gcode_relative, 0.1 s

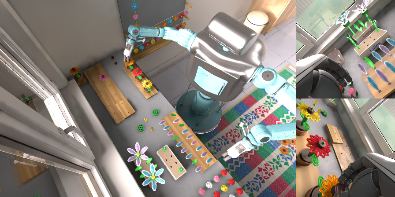R 271 -598 152, 3 -15 -99, 97 22 0, 20, tips 15 28 125, 24 62 126, 6 64 126. L 471 312 202, 0 0 -100, -97 25 0, 28, tips 15 -25 124, 24 -68 126, 6 -68 125. Base. Camera 880 120 1248, -35 -31 -88, -62 78 -3

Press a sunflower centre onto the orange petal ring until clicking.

T1 G91 G1 X0.0 Y0.0 Z0.0 A0.0 B0.0 C0.0 S17.7
T1 M100 (thumb) -1.0 -3.0 1.0
T1 M100 (index) 0.0 1.0 1.0
T1 M100 (middle) 0.0 0.0 1.0
T2 G91 G1 X0.0 Y0.0 Z0.0 A0.0 B0.0 C0.0 S27.6
